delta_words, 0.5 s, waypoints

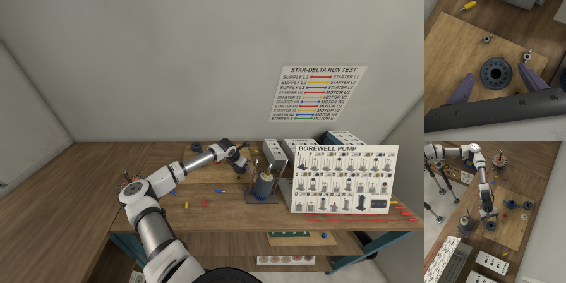R 157 561 554, 43 82 38, 65 1 -76, 86. Base. Camera 623, 0 59 80, 100 0 0

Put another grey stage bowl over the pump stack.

R down 33 away 1 tipaway 0 B500500500
